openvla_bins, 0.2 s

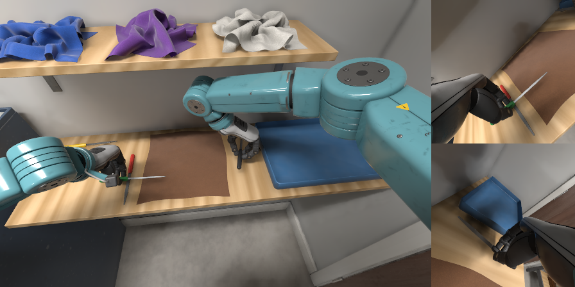R 76 26 576, 0 67 74, 99 9 -9, 7, tips 15 33 125, 21 55 126, 4 56 125. L -252 88 513, 0 68 73, 5 73 -68, 7, tips 15 -35 125, 20 -57 126, 4 -57 125. Base. Camera 491, 0 -67 -74

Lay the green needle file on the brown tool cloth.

128 128 128 128 128 128 0 128 128 128 128 128 128 128 128 128 159 121 136 128 129 129 0 128 128 128 128 128 128 128 128 128 128 128 128
